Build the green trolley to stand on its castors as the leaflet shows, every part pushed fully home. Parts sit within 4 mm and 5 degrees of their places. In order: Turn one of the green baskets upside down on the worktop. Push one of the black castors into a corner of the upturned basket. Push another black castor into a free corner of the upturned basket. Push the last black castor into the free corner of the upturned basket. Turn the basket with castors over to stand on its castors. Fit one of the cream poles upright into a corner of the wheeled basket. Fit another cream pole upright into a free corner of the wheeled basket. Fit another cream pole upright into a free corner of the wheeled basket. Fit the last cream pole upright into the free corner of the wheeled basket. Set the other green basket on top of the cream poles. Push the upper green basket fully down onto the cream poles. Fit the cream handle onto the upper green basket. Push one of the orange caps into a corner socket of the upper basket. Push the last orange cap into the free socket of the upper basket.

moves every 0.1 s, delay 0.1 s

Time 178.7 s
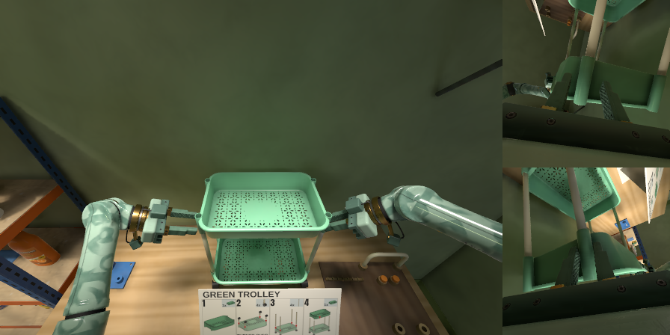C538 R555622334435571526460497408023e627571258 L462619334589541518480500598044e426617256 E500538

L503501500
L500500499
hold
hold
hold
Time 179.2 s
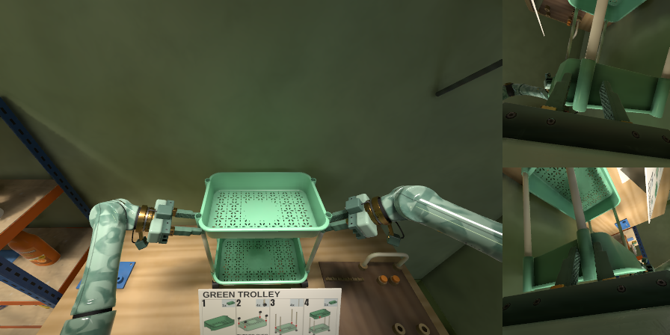C538 R555622334435571526460497408023e627571258 L464619335590541518480500598044e426617256 E500538

L500499499500500500490
L500499498500500500460
L500499498500500500463
hold
L500500500
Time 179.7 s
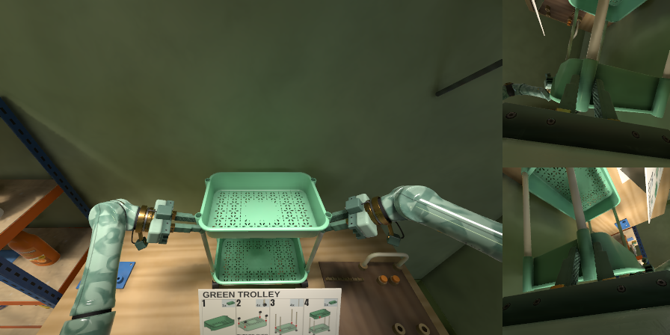C538 R555622334435571526460497408023e627571258 L464619334590541518480500598022e426617255 E500538

hold
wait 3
L500501500
L500502500
hold
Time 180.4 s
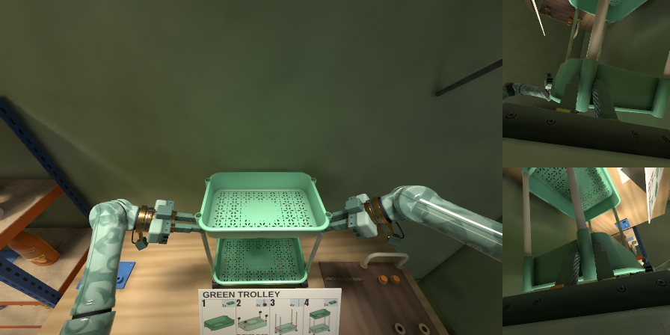C538 R555622334435571526460497408023e627571258 L464620335590540518480500598022e426617255 E500538

L500502499
R499499499500500500500 L500502499
R499499499501500500500 L500503500
L500503500
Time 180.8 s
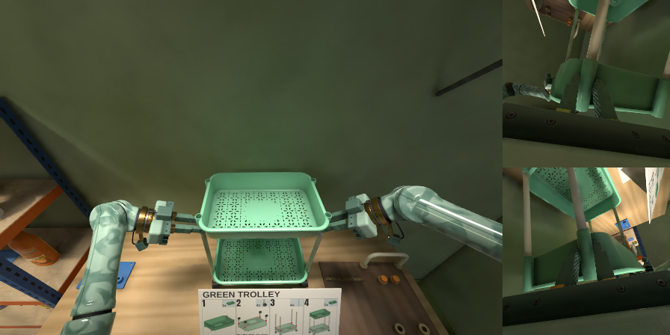C538 R555622334435572527460498408023e627571258 L463620334590540518480500598022e426617255 E500538

R500499500501500500500
hold
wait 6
R499498499500500500510 L500501500500500501510
R499498499500500500506 L500501500500500501507
